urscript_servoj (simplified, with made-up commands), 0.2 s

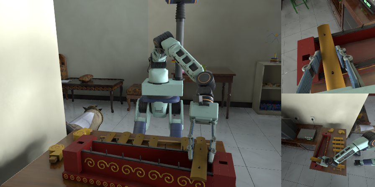R joints -8 66 29 61 98 -38 80, 818 218 839, 67 -9 -73, -13 -99 0, 49. Torso joints 302. Base. Camera 1478 143 1202, -96 -18 -23, -18 98 -1
servoj([-0.1374, 1.1578, 0.5110, 1.0576, 1.7188, -0.6687, 1.3897])
rq_move(165)
set_torso([0.302])
set_base([0.000, 0.000, 0.0000])

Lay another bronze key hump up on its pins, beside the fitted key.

servoj([-0.1251, 1.0674, 0.5112, 1.1731, 1.7115, -0.6743, 1.4418])
